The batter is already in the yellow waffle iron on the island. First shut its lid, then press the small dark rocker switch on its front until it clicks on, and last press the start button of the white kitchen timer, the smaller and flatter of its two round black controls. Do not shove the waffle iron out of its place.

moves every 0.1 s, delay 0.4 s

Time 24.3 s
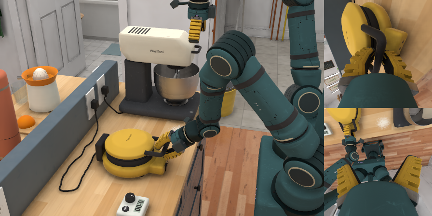C530 R532607560500600500526500597087e614572570 L502694519426564520562577483020e544588471

L509494497
L516490495500500497497
L522489492499500493500
L525496489497501489500
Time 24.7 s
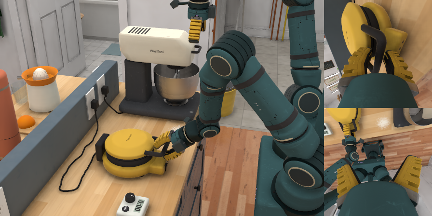C530 R532607560500600500526500597087e614572570 L502694519426564520562577483030e544588471

L526507486496501486479
L519519486495501485472
L510529489495501484500
L501532493496501485500
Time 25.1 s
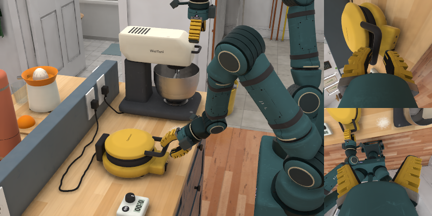C530 R532607560500600500526500597087e614572570 L510690517430569519567572482028e549584467

L495529497497500488500
L492522499498500492500
L492514501
L494508501
